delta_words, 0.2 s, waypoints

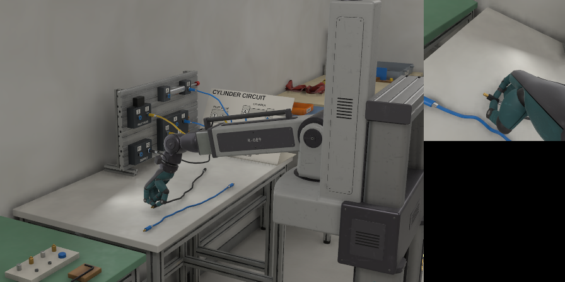R -180 787 1973, 15 90 -40, -78 36 52, 0, tips 18 38 104, 19 56 103, 7 32 70, -8 29 64, -17 31 56. Base. Camera 809, 0 27 96, 100 0 0

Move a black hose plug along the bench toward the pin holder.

R left 26 down 2 near 36 tipaway 1 cw 2 tipleft 2 open 1t503517487i504484488m500500501r500500499l500500500
